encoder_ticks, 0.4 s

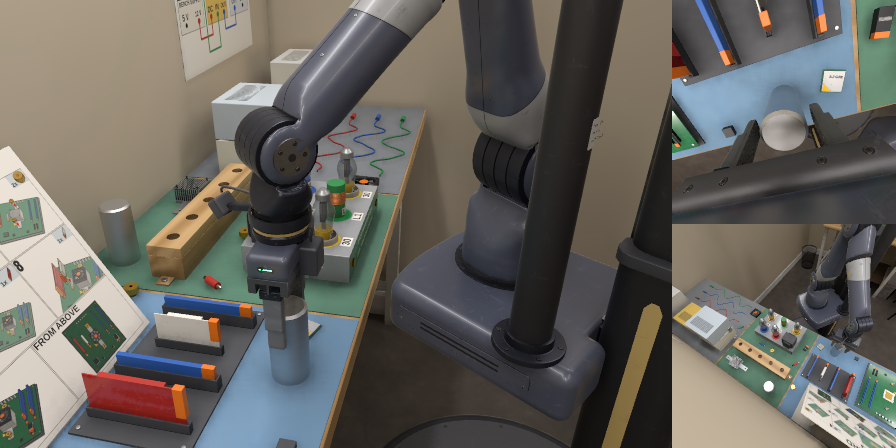R joints -77 28 103 0 49 44, 147 371 86, 0 0 -100, 54 -84 0, 66. Torso joints 461. Base. Camera -297 705 517, 64 -60 -48, -69 -72 -2
1175,2363,3218,2048,2608,2545,66,461,0,0,2048

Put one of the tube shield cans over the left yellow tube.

1176,2362,3217,2047,2610,2545,11,461,0,0,2048
